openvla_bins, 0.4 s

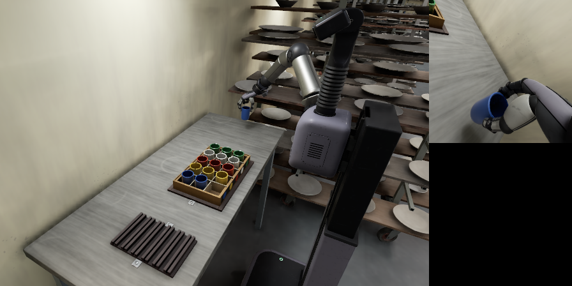R 179 -194 1451, -4 86 50, -98 -13 15, 42, tips 12 10 105, 20 65 106, 5 65 106, -8 35 48. Base. Camera 696, 4 -86 -50

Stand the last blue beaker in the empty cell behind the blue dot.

106 160 63 129 114 120 86 128 128 128 128 128 128 128 128 128 128 129 127 128 128 128
